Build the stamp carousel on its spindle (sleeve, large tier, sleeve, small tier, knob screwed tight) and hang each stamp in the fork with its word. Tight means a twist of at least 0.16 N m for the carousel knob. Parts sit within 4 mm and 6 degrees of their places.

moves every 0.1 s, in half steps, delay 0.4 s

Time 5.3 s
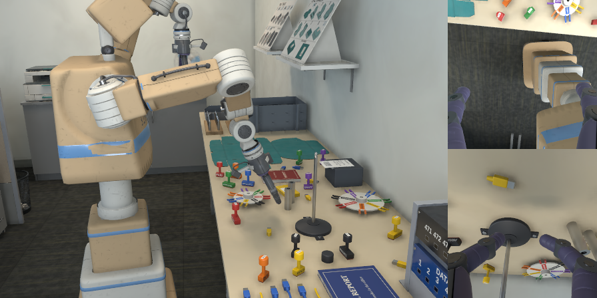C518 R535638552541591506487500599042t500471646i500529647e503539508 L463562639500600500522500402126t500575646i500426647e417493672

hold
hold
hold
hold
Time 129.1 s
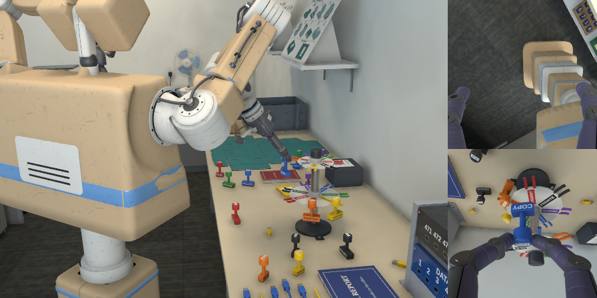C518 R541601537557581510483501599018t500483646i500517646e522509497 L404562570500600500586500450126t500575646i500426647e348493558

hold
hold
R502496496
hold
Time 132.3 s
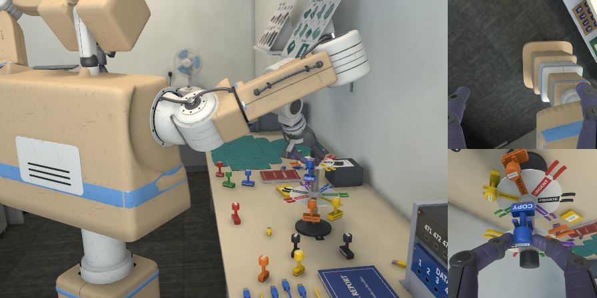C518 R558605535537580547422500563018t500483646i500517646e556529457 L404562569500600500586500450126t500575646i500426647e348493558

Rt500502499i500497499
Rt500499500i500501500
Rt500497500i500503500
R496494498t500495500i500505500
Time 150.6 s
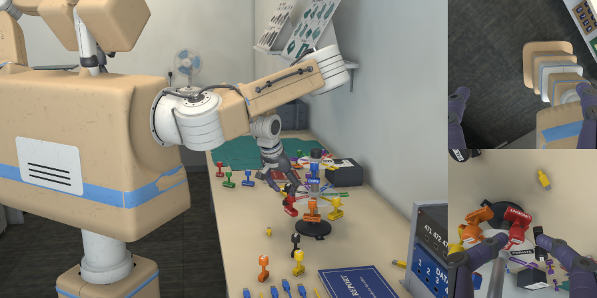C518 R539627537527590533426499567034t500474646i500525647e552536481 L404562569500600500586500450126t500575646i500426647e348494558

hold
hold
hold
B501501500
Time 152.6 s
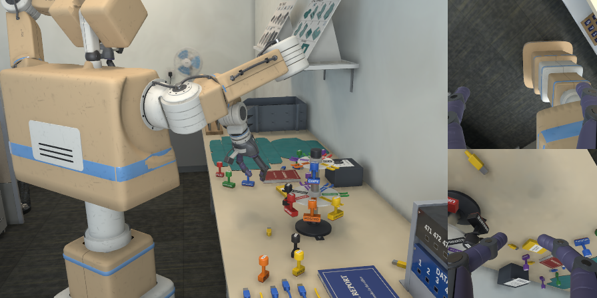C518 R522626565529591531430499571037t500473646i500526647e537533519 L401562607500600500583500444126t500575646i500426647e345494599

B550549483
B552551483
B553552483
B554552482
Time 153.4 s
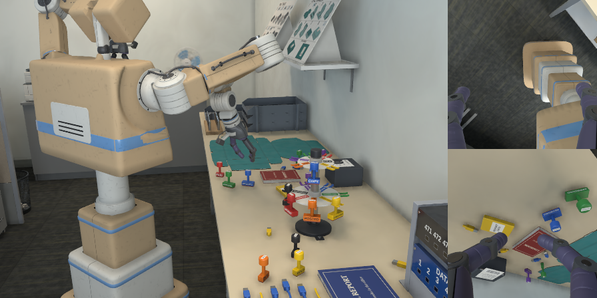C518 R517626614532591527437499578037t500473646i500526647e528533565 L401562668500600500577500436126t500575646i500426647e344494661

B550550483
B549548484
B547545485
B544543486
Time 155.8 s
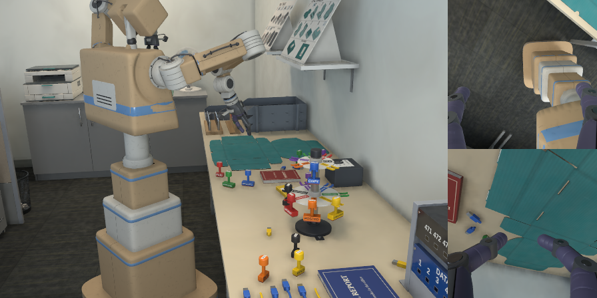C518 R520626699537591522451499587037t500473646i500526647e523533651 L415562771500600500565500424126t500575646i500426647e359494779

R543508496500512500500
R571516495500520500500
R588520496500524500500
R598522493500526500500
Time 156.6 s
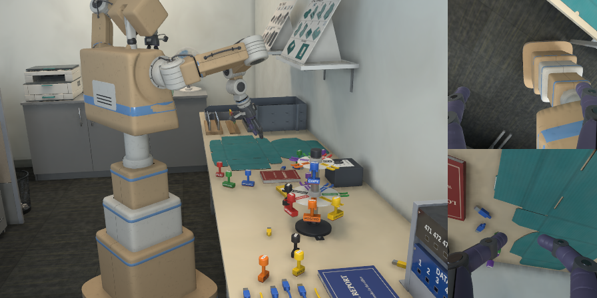C518 R536630699539591515465499594037t500473646i500526647e525537647 L415562772500600500565500424126t500575646i500426647e359494779

R597520495501526498500e501546524
R580516496501522498500
R554510495501516498500
R529502499501508498500
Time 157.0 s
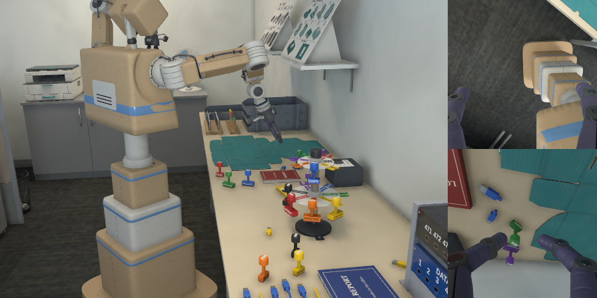C518 R558635698541591506484500599037t500473646i500526647e526542647 L415562772500600500565500424126t500575646i500426647e359493779

hold
hold
hold
hold
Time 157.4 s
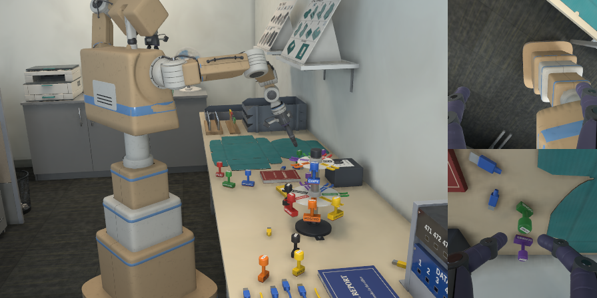C518 R574639697542591500499500600037t500473646i500526647e526549652 L415562772500600500565500424126t500575646i500426647e359494779

R501508503
R507520505
R511532505500498500500
R514538502t500505500i500495500
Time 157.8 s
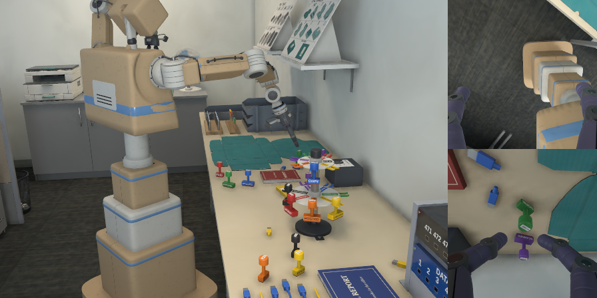C518 R574639697542591500499500600037t500473646i500526647e526550653 L415562772500600500565500424126t500575646i500426647e359494779

R514534502
R511526500t500505500i500495500
R505514498t500505500i500495500
Rt500505500i500495500
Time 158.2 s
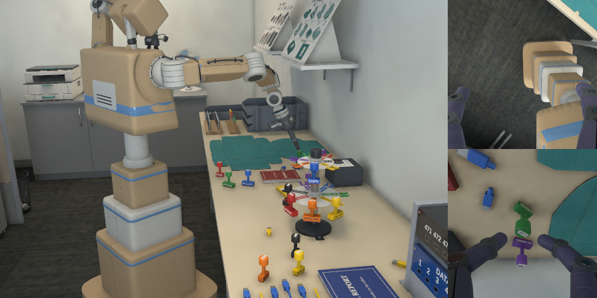C518 R576644698542591501498500600036t500473646i500526647e525553655 L415562772500600500565500424126t500575646i500426647e359494779

Rt500505500i500495500
Rt500500501i500498500
Rt500503499i500494498
Rt500506497i500490496
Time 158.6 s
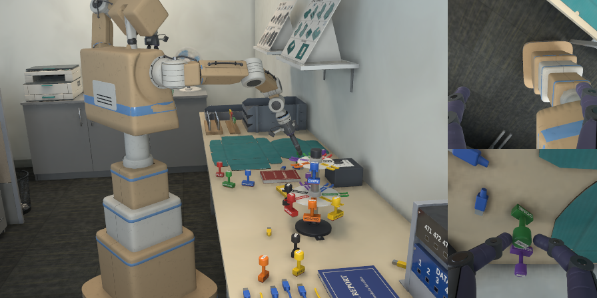C518 R578649699542591501498500600025t500479646i500521647e524558658 L415562772500600500565500424126t500575646i500426647e359494779

R496494498t500509496i500487495
R494482500
R490464498t500509497i500487495
R481442499
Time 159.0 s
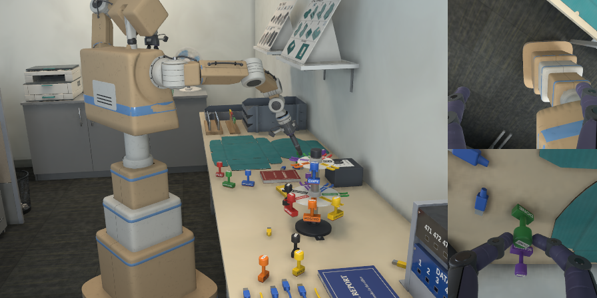C518 R578650699542591501498500600020t500482646i500518647e524558658 L415562772500600500565500424126t500575646i500426647e359494779

R473424497500502500500
R465410496500506500500
R459402494500508500500
R455396494500508500500
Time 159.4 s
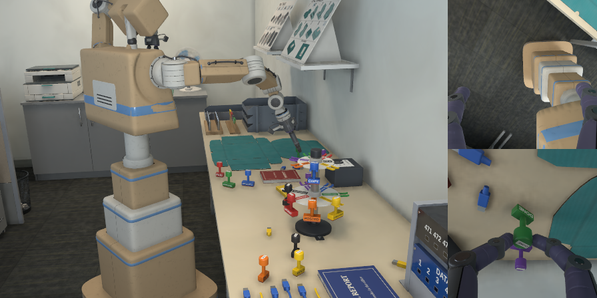C518 R577645699542591501498500600018t500483646i500517646e525556656 L415562772500600500565500424126t500575646i500426647e359494779

R454394496498508499500e486430496
R454398496497508501500e476416505
R456402497499508502500e468410508
R463418495499506502500e469426507
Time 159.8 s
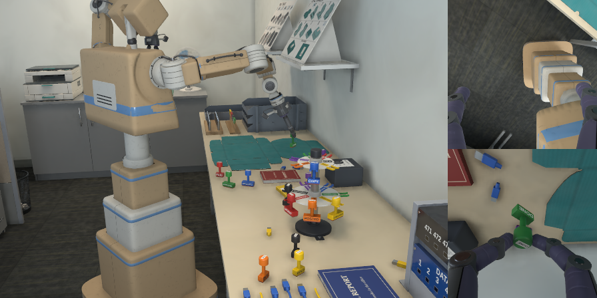C518 R571629698543590500501499600018t500483646i500517646e526545651 L415562772500600500565500424126t500575646i500426647e359494779

R472438495497504501500e473446508
R484466496e484472508
hold
hold
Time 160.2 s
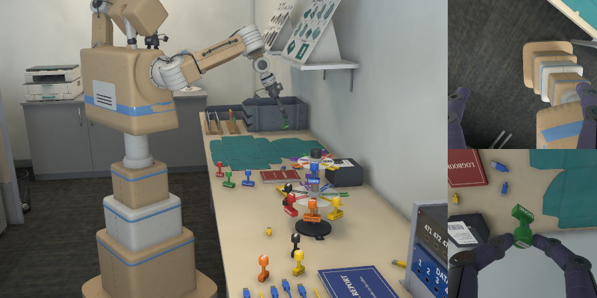C518 R562609697543590498506499600018t500483646i500517646e522528650 L415562772500600500565500424126t500575646i500426647e359494779

R496498498500502500500
R496498498
hold
B500500499
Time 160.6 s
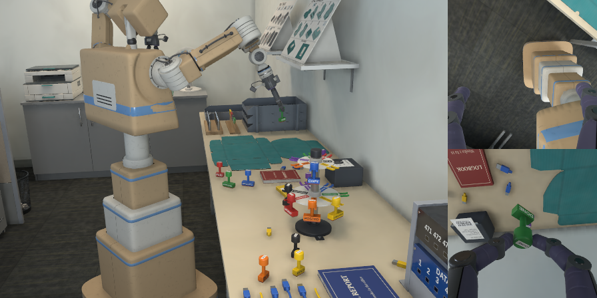C518 R559601697543590496508500600018t500483646i500517646e518521650 L415562772500600500565500424126t500575646i500426647e359494779

B500496490
B499490474
B498484457
B497479443
B497476435
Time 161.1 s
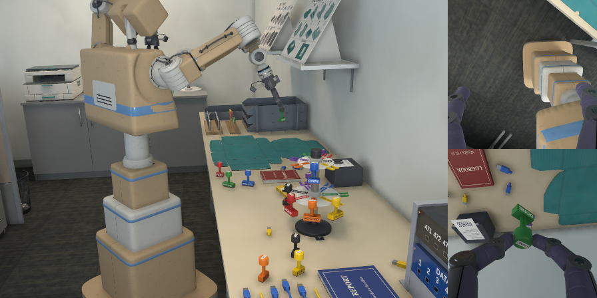C518 R559601696543590496509500600018t500483646i500517646e518521650 L415562772500600500565500424126t500575646i500426647e359494779

B497476434
B497478439
B498482451
B499487465
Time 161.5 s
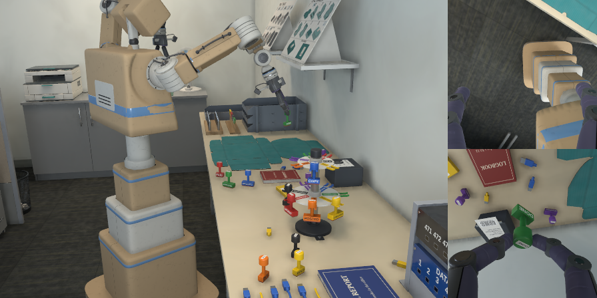C518 R563601674542590491520500598018t500483646i500517646e517521632 L428562765500600500556500417126t500575646i500426647e374494778

B499494484
B500498496
B500499499
B501499497
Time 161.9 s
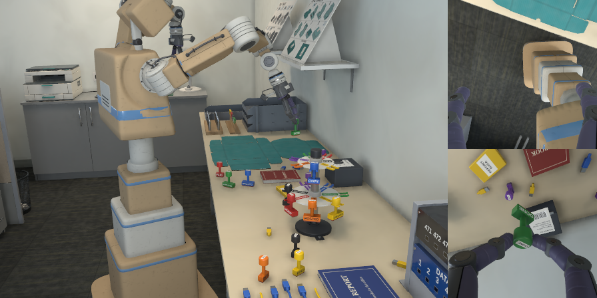C518 R564601639540590485536500593018t500483646i500517646e512521606 L448562751500600500541500409126t500575646i500426647e395494774

B501498494
B502497492
B502496491
B502496490
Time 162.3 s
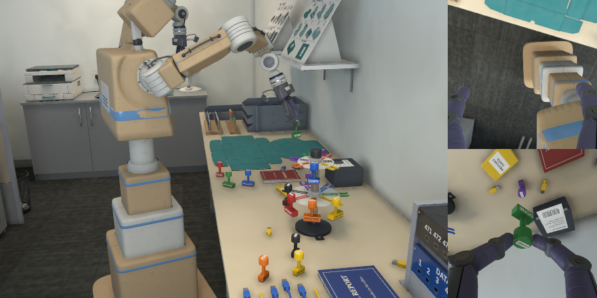C518 R564600633539590483539500592018t500483646i500517646e511521602 L451562750500600500538500408126t500575646i500426647e399494773

B502496488
B503495487
B503494486
B503494485
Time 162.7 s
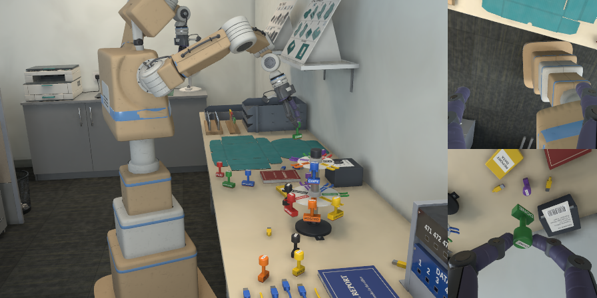C518 R564601630539590482541500591018t500483646i500517646e510521599 L453562748500600500537500407126t500575646i500426647e403494773

B503494484
B504494483
B504493483
B504493482
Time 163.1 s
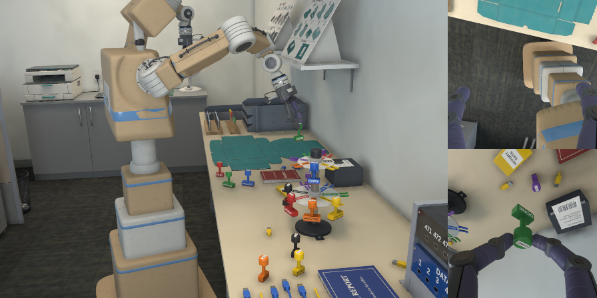C518 R564601623538590481544500590018t500483646i500517646e510521594 L457562745500600500533500406126t500575646i500426647e408494772

B504493482
B504493481
B503493482
B503493482
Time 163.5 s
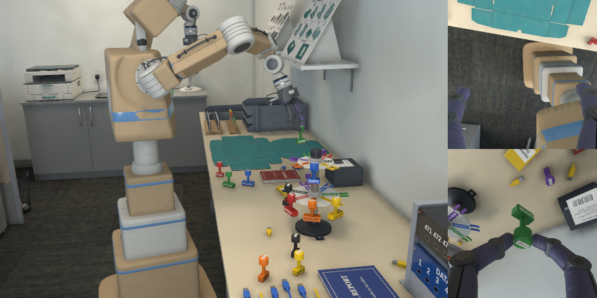C518 R564601613537590479549500587018t500483646i500517646e508521587 L464562740500600500528500404126t500575646i500426647e416494770

B504493482
B504493483
B503494484
B503494485
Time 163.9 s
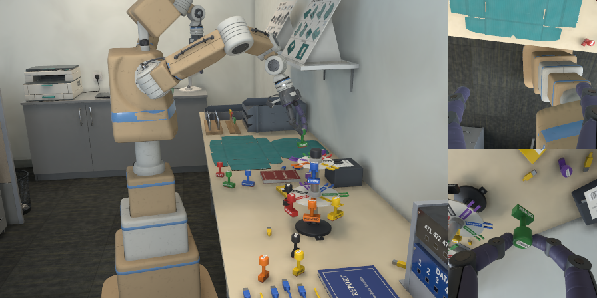C518 R564601604536590477553500585018t500483646i500517646e507521580 L470562736500600500524500403126t500575646i500426647e424494767

B503495486
B503495487
B502496488
B502496490
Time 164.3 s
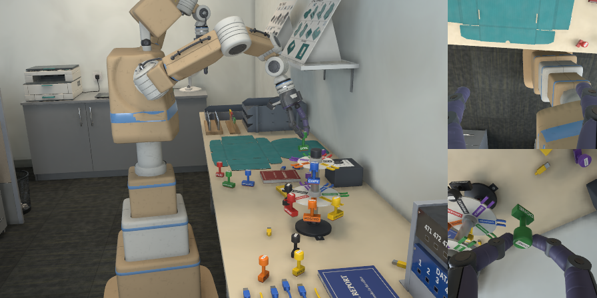C518 R563601594535590476557500582018t500483646i500517646e505521573 L476562731500600500519500402126t500575646i500426647e431494765

B502497492
B502497493
B501498494
hold
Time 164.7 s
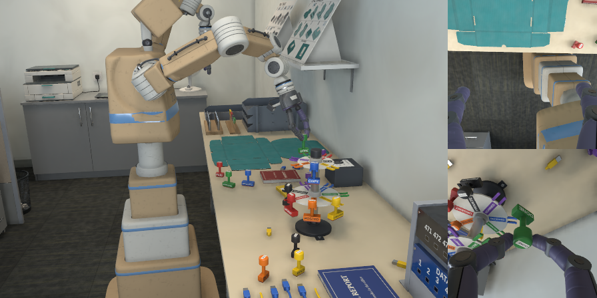C518 R562601587534590474561500580018t500483646i500517646e503521568 L480562727500600500515500401126t500575646i500426647e437494762

B500499498
hold
hold
hold
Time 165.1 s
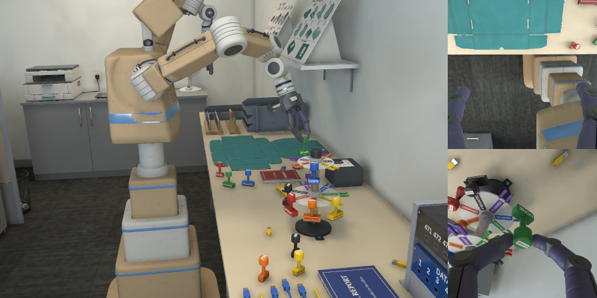C518 R561601582533590473563500578018t500483646i500517646e502521566 L483562724500600500512500401126t500575646i500426647e440494761

hold
hold
hold
Ri500488496
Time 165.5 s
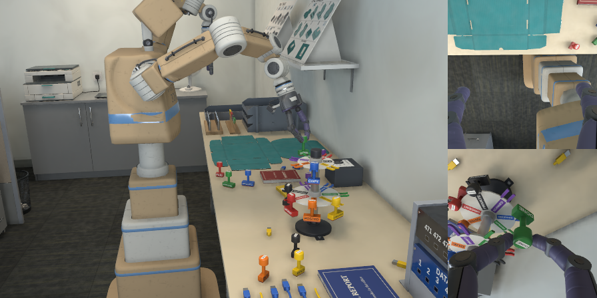C518 R561601581533590473563500578018t500483646i500517646e501521565 L483562723500600500512500401126t500575646i500426647e441494761

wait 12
R493498475500504500500e493494491
R491496455502506501500e485488479
R491496464
R494496484
hold
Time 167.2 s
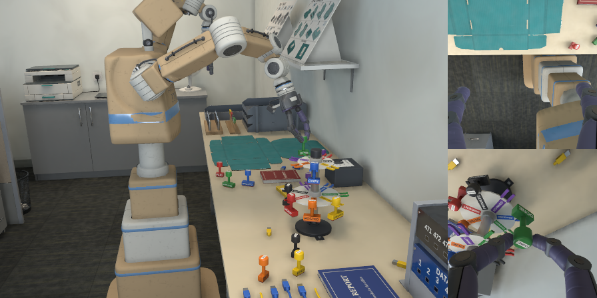C518 R561601581533590473563500578018t500483646i500517646e501521565 L484562724500600500512500401126t500575646i500426647e441494761

hold
R500502496498502499500
R498508488
R500510480499502497500
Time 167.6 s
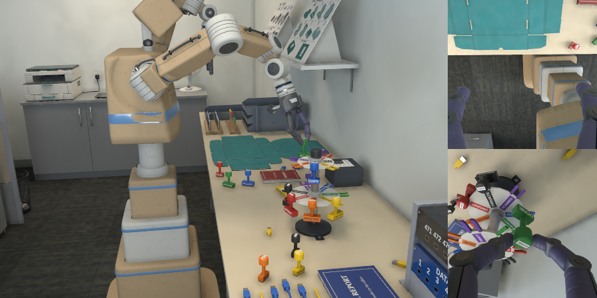C518 R560601575532591473565500576018t500483646i500518646e499519561 L483562723500600500512500401126t500575646i500426647e441494761

R501510472
R502508468501502498500
R501506468
R502506470
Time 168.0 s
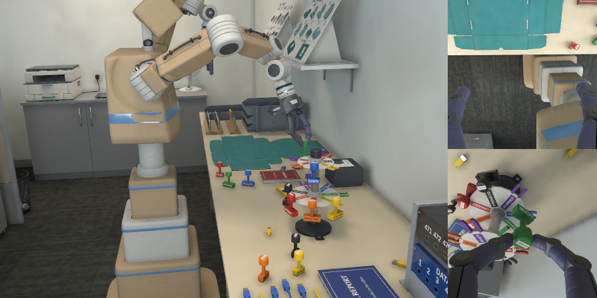C518 R560602573532590472566500575018t500483646i500518646e499520561 L484562724500600500512500401126t500575646i500426647e441494761

R501508477
R499508487
R498506495t500507497i500491497
R498502499t500502499i500497499
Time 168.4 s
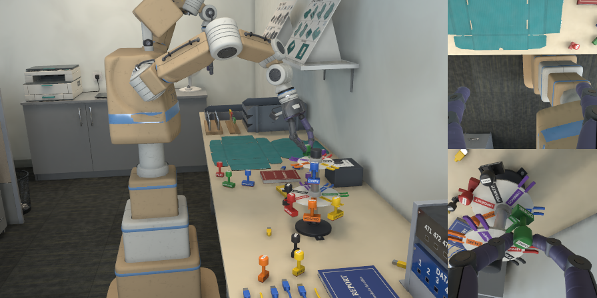C518 R561604567533590472566499575018t500483646i500518646e499522557 L484562723500600500512500401126t500575646i500426647e441494761

Rt500499500i500501500
R497496501t500497500i500503500
Rt500495500i500505500
Rt500494500i500505500
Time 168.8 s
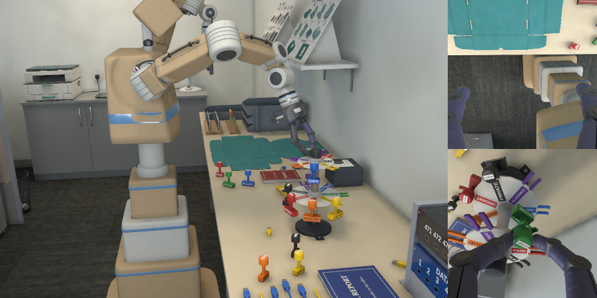C518 R562606564533590472566499575018t500483646i500518646e498523555 L484562723500600500512500401126t500575646i500426647e441494761

Rt500496500
R497494501
R493486506
R488478514t500497500i500502500
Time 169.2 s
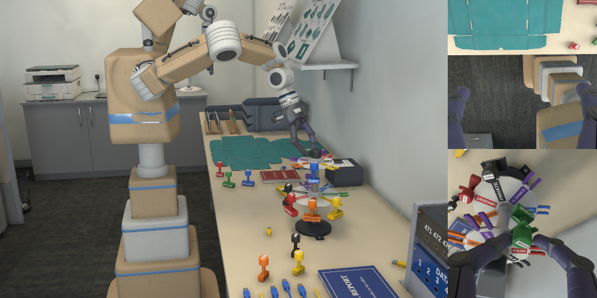C518 R562606564533590472566499575027t500479646i500522647e498523555 L484562723500600500512500401126t500575646i500426647e441494761

R483484534498496499500i500502500
R480498552497494497500
R479522571495492496500e519500543
R480540585495488496500e529508555
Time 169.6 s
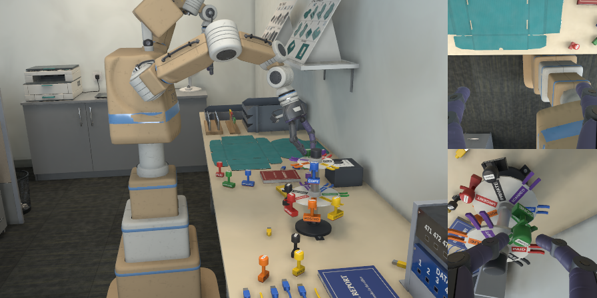C518 R561605565533590472566499575032t500476646i500524647e498523555 L484562723500600500512500401126t500575646i500426647e441494761

R481550592495488496500e535520567
R483550593496488494500e533526570
R486554590496488494500e532532579
R494554591497486492500
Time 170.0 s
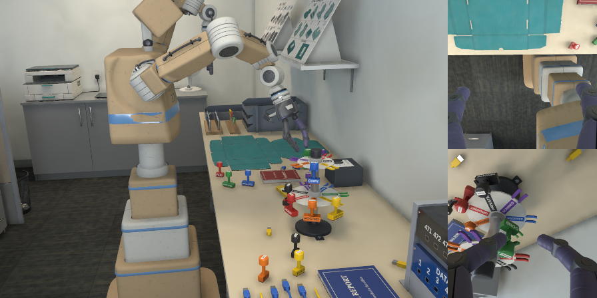C518 R558605574536589472563499577037t500473646i500526647e500521560 L483562723500600500512500401126t500575646i500426647e441494761

R509552586497486492500
R523552585496486494500
R532552583496488494500
R538552581497488492500
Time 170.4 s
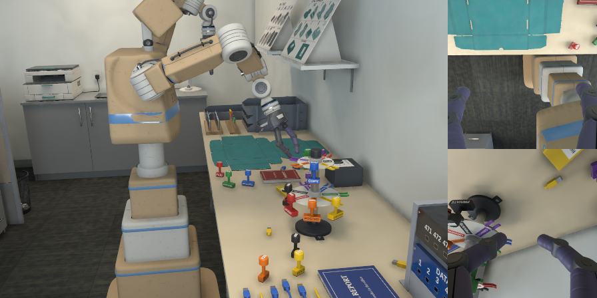C518 R555618596542586471556500583037t500473646i500526647e506526575 L484562724500600500512500401126t500575646i500426647e441494761

R540552580497486492500
R539546573497488492500e495572563
R531538561499490493500e494572545
R522526542498492495500e493554532
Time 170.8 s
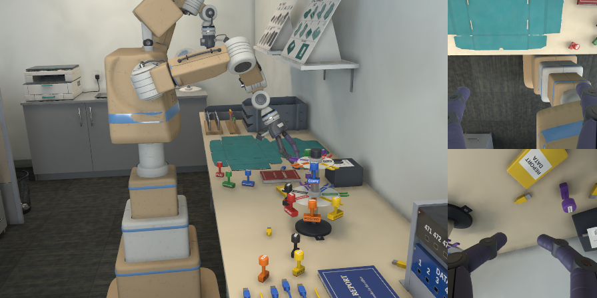C518 R559628612548584473549501587037t500473646i500526647e510536592 L484562724500600500512500401126t500575646i500426647e441494761

R511512520e495532517
R503502503501498498500e499512502
hold
hold
